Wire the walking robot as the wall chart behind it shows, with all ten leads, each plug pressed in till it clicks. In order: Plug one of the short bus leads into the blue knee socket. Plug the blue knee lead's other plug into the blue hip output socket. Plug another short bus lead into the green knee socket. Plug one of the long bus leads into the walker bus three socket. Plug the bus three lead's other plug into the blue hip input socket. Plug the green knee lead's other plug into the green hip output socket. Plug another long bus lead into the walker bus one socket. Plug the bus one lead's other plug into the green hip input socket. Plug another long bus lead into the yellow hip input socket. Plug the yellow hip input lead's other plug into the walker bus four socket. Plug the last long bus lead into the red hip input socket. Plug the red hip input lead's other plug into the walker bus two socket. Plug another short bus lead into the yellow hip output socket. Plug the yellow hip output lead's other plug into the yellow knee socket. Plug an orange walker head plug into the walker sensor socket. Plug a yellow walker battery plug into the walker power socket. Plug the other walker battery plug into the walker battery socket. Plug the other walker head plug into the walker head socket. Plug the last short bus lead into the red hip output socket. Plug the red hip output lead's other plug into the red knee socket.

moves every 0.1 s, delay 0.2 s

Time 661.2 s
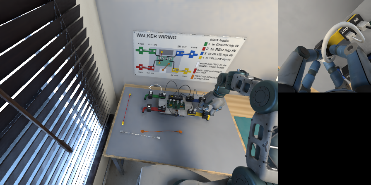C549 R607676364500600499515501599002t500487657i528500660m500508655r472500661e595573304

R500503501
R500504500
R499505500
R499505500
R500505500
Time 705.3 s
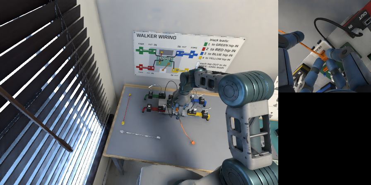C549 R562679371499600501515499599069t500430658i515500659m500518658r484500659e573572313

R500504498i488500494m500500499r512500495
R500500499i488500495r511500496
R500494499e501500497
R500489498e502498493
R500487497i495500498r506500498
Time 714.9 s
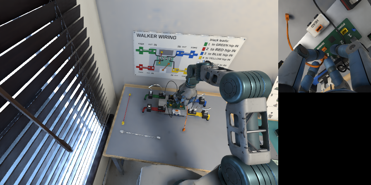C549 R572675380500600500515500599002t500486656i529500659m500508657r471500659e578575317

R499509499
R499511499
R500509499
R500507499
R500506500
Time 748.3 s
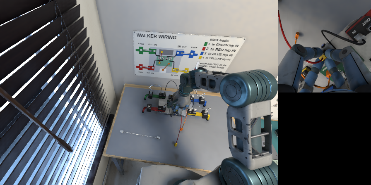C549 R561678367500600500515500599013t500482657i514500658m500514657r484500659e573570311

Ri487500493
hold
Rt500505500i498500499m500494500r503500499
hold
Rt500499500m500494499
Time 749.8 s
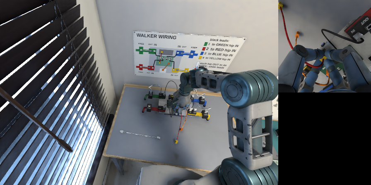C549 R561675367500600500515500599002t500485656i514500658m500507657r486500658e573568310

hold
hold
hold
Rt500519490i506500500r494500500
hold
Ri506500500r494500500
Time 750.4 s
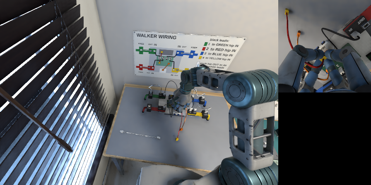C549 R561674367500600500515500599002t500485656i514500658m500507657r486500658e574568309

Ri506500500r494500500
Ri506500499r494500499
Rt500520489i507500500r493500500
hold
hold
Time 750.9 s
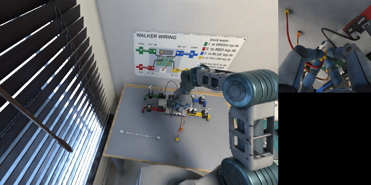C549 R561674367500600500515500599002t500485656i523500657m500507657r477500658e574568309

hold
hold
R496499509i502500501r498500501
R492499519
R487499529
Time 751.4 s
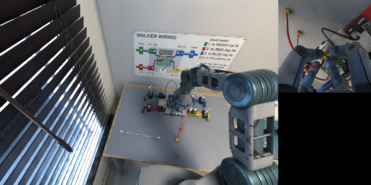C549 R560673369500600500515500599002t500486656i527500658m500507657r473500658e573568310

R486500533i501500500r499500500
R488504528
R492508519
R497506509
hold
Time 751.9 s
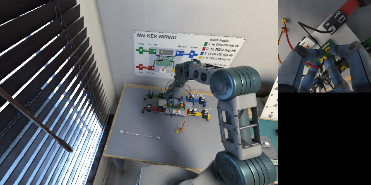C549 R555675382500600499515501599002t500486656i528500658m500507657r471500659e568574321

hold
R500500499
hold
hold
R499504499502500500500
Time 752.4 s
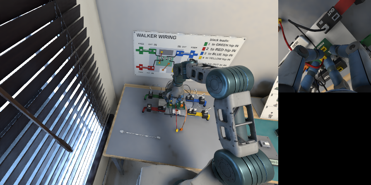C549 R554675383500600500515500599002t500486656i529500658m500507657r471500659e568574322

R499509499504499499500e500504494
R500510498e500505496
R500508499
R500508500
R500507500
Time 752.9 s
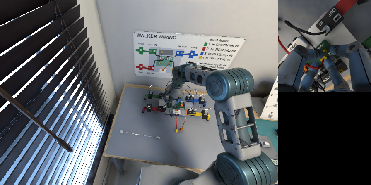C549 R554679383501600504514496599002t500486656i529500658m500507657r471500659e568576321

R500505500
R500505500
R500506500
R500506500
R500507500500500500500
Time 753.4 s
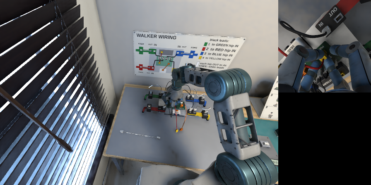C549 R554681383501600504514496599002t500486656i529500658m500507657r471500659e568577322

hold
hold
hold
R500506500
hold
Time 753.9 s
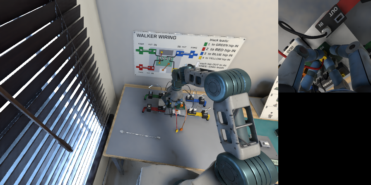C549 R554682383501600504514496599002t500486656i529500658m500507657r471500659e568577322

R500507500
R500508500
R500508500
R500506499
hold
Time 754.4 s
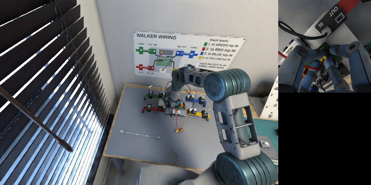C549 R554683383501600504515496599002t500486656i529500658m500507657r471500659e568578323

hold
R500503499
R500500499
R500499499
hold
hold
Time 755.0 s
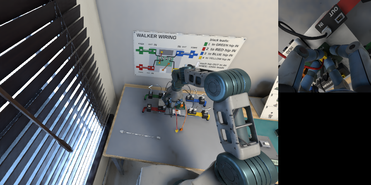C549 R554682383501600504514496599002t500486656i529500658m500507657r471500659e568577322

R500500500t500491499m500506501
Rt500492498
Rt500492498
Rt500492500m500506500
Rt500497501m500506500
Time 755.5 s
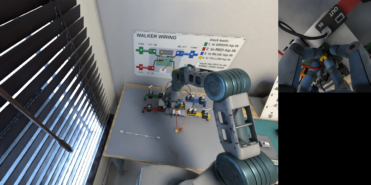C549 R554683383501600504514496599014t500478654i529500658m500511657r471500659e568577322

Rt500500502m500506500
Rt500502502i501500500m500507501r499500499
hold
Rt500500501i502500499
Rr499500499
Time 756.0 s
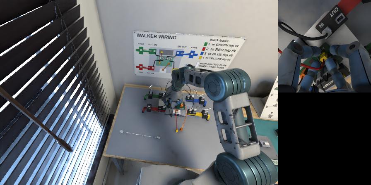C549 R554683383501600504514496599020t500476657i529500658m500516657r471500658e568577322

Rm500504501
hold
R500499500
R500493499498500500500
R500487498497500500500
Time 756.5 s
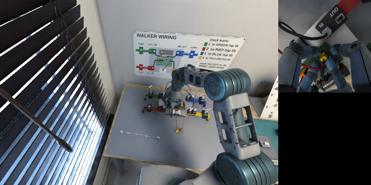C549 R554682383501600503514497599022t500476657i531500657m500517657r470500657e568577322

R500485497
R499486497499500501500
R499491497
R500496499499500500500
hold
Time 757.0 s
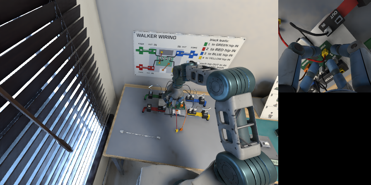C549 R554676381500600501514499599025t500476657i531500657m500520657r470500657e569574320

hold
hold
hold
R500498500
R500496500
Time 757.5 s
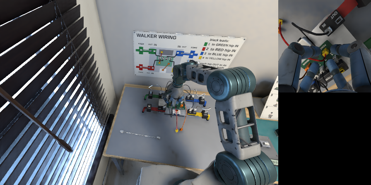C549 R554676381500600500514500599025t500476657i531500657m500520657r470500657e568574320

R500494499
R500494499
R500494499
R500494500
R500494499
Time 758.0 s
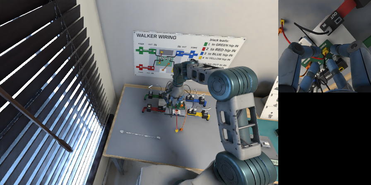C549 R554673381500600500514500599025t500476657i531500657m500520657r470500657e569573319

R499494499
R499494499
R500494500
R500494500
R500495499
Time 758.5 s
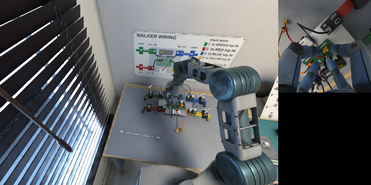C549 R554670381500600500514500599025t500476657i531500657m500520657r470500657e569572318

R500495499
R500495499
hold
hold
hold
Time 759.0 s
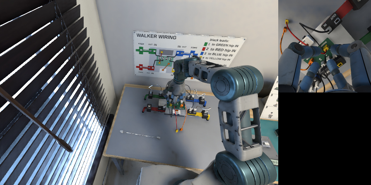C549 R554667380500600500514500599025t500476657i531500657m500520657r470500657e569571317

R500493493
R499487486500501500500
R500483479
R501484474
R503486466
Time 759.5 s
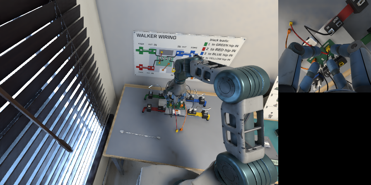C549 R554663375500600501515499599025t500476657i531500657m500520657r470500657e570567311

R505488458
R505490455
R505492456
R504494464
R504495474
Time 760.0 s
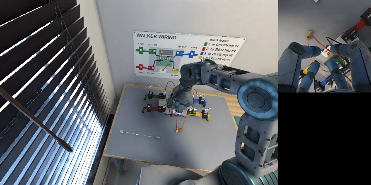C549 R556657354500600501515499599025t500476657i531500657m500520657r470500657e575558292

R502497486
hold
hold
hold
R500500500i493500500m500502500r506500500
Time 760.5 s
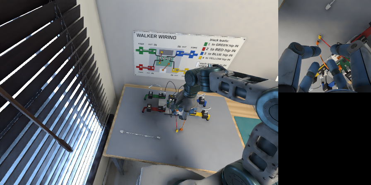C549 R556655347500600500515500599025t500476657i531500657m500520657r470500657e576556286

hold
Ri493500500m500502500r507500500
Ri496500500
hold
hold
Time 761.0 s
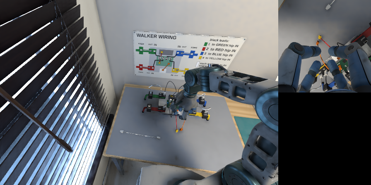C549 R556655347500600500515500599027t500476657i523500657m500522657r477500657e576556286

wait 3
R501502500499508500500
R501504499499517500500
R502505498499527500500
R502507497500534499500e501503500
R502508497500537499500e500503501
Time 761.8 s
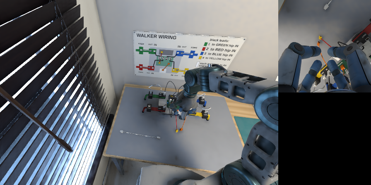C549 R557656346500600499532501595027t500476657i522500657m500522658r478500657e576556287

R502508497499539499500e499503503
R502508498499539498500e499502505
R503508498498539498500e499503505
R502508497499539498500e498502506
R503508497499540497500e498502506
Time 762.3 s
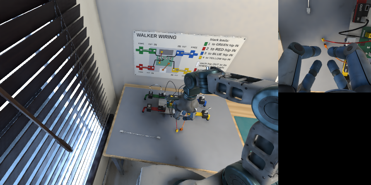C549 R558661345502600497589500545027t500476657i522500657m500522658r478500657e576558288

R502508497499540496500e498503506
R502508498499539496500e498503506
R502508497500539496500e498503506
R502509498500538496500e498503506
R502515498500531496500e497505509
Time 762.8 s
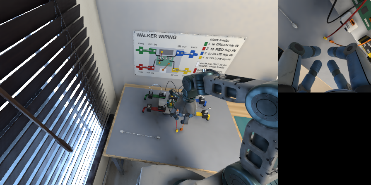C549 R559665343504600493598494481027t500476657i522500657m500522658r478500657e575559292

R502521499500523497500e496507512
R501528498500513499500
R500533499
R500535500
R500535500
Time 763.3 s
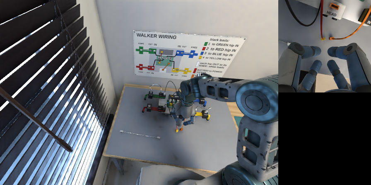C549 R560678342505599490580490441027t500476657i522500657m500522658r478500657e572563299

R500533499
R500528499
R500516500
hold
hold
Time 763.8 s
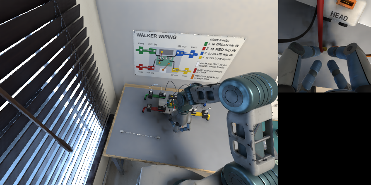C549 R560693342505599490580490441027t500476657i522500657m500522658r478500657e569570308

hold
R500505500500501499500
R500510500500502499500
R500511500500505500500
R501510500501508500500
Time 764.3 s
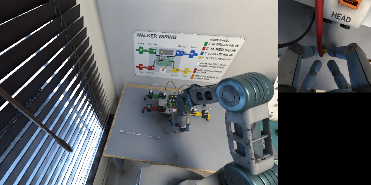C549 R560695342506599490580489440027t500476657i522500657m500522658r478500657e569571309

R501508500501512499500
R500506500501515498500
R499504500501515498500
R500503499501514499500
hold
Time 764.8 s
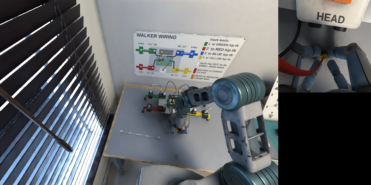C549 R560699342506599490566489426027t500476657i522500657m500522658r478500657e568573312

R500500500500503500500
hold
hold
hold
hold
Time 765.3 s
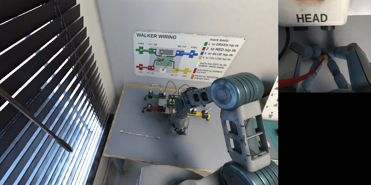C549 R560699342505599490558489419027t500476657i522500657m500522658r478500657e568573312

hold
hold
hold
hold
hold
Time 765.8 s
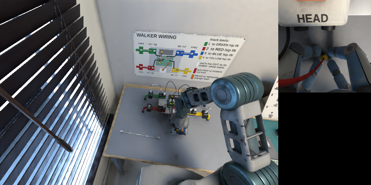C549 R560699342505599490558489419027t500476657i522500657m500522658r478500657e568573312

hold
R500500501
hold
hold
hold
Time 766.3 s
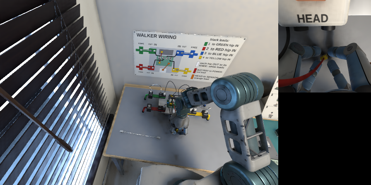C549 R560699342505599490558489419027t500476657i522500657m500522658r478500657e568574312

Ri494500500r506500500
hold
Ri494500500r506500500
Ri494500500r506500500
Ri494500500r506500500
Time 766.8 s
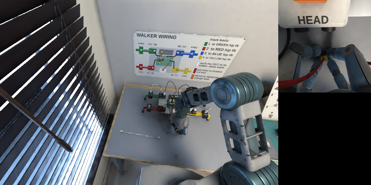C549 R560699342505599490558489419027t500476657i517500658m500522658r483500658e568574312

Ri494500500r506500500
R500501500i494500500r506500500
Ri493500499r507500499
Ri490500496r509500497
Ri487500494r513500494
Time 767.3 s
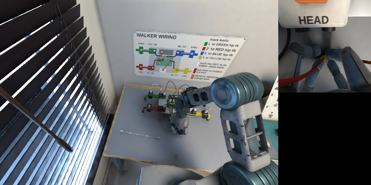C549 R560699343505599490558489419027t500476657i515500660m500522658r484500660e568573312

Ri488500494
hold
Rt500508500i497500497m500494500r504500497
hold
Rt500507500
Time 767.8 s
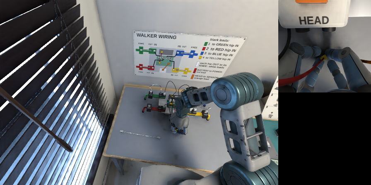C549 R560699343505599490558489419021t500480657i516500660m500520658r485500660e568573312

Ri492500496r508500496
Ri489500494r511500494
Ri487500493r513500493
hold
hold
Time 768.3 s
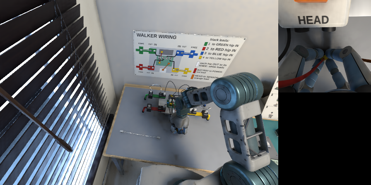C549 R560700342505599490558489419013t500484658i515500658m500516657r485500658e568574312

Ri496500499r504500499
Ri493500498r506500498
Ri492500498r509500497
Ri491500497r510500496
Ri489500496r512500495
Ri487500494r513500494
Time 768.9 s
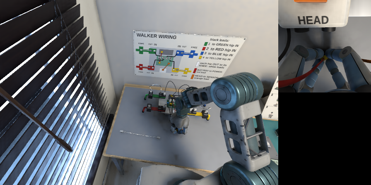C549 R560699343505599490558489419013t500484658i515500659m500516657r485500659e568574312

R500500500500499500500i496500498m500495500r504500498
R500499500500497500500
R500497500500495500500m500495500
R500496500500493501500i495500498m500495500
R500497500500493501500t500503499i491500496m500495498r509500496
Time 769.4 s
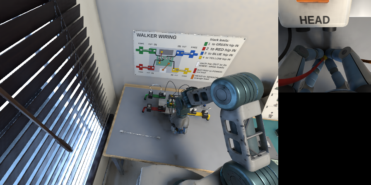C549 R560699342506599490561489422009t500484658i516500660m500512658r484500659e568573312

Rt500512494i477500487m500483489r522500488
Rt500519488i466500477m500471479r534500477
Rt500521486i461500472m500467475r538500472
Ri462500472
Rt500518489
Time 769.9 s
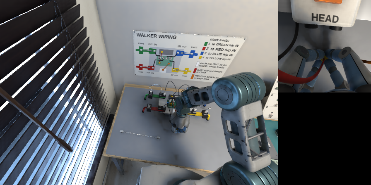C549 R560698342505599491566490426003t500488656i514500659m500510657r486500659e568573311

hold
R500495500499498500500
R500485499499494500500
R500474500500490501500
R500466501500488502500
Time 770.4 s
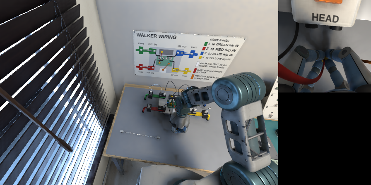C549 R560697342506599490568489427003t500488655i514500659m500510657r486500659e569571310

R500461505500488502500
R499458511501488502500e510488477
R499458517501487502500e510492481
R500460522501486502500
R501466527501485502500
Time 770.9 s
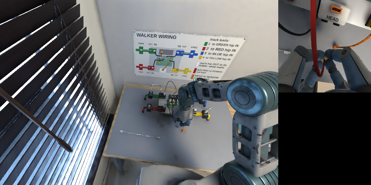C549 R560677346504600493582493444003t500488655i514500659m500510657r486500659e573563298

R501470531501483502500
R502474530501480502500
R501480527501476502500t500517490i462501472r537501472
R500486525502473502500i462501472r537501472
R501490523502471502500i462501472r537501472
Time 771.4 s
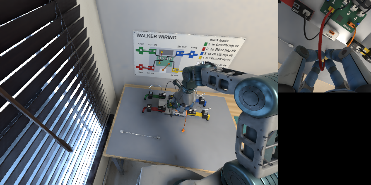C549 R561660361502600496598498478003t500488655i514500659m500510657r486500658e574562301

R501492521501470501500i462501472r537501473
R500493521501470501500i462502472r537502472
R499493520501470501500i462502472r537502472
R500494519501470500500t500519488r537500473
R500496518500469500500
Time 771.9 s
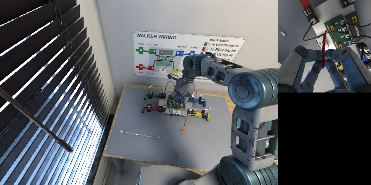C549 R561655373500600499595501533003t500488655i514500659m500510657r486500658e574565307

R498499517500468500500
R497501515500468500500e497509512
R496501513500468500500e497510511
R496501512500468500500
R496502513501468500500
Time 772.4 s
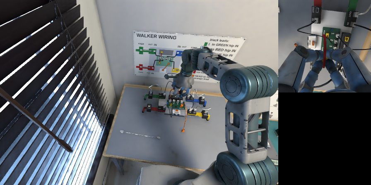C549 R560654382500600499560501580002t500488655i514500659m500510657r486500658e572569314

R496502513501471500500
R497501510500476500500
R498500507500483500500
R499501503500492500500
hold
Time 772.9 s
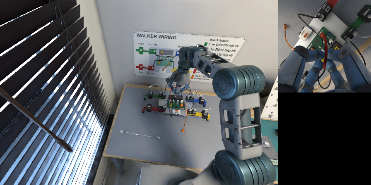C549 R558655387500600499519501598002t500488655i514500659m500510657r486500658e571571319

hold
R500499500500500500500
hold
R500500500t500518490i506500500r494500500
hold
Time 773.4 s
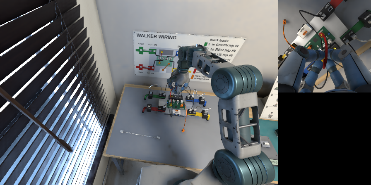C549 R558655388500600499515501599002t500488655i514500659m500510657r486500658e571572319

Rr494500500
Ri506500500r494500500
Ri505500500r494500499
Rr493500500
hold
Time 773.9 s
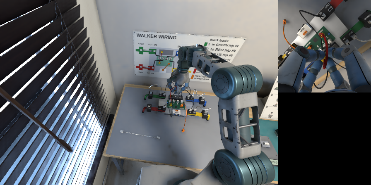C549 R558655388500600499515501599002t500488656i521500659m500510657r478500658e571572319

hold
hold
hold
R500499508500494500500i499500501r498500501
R501499517501487500500
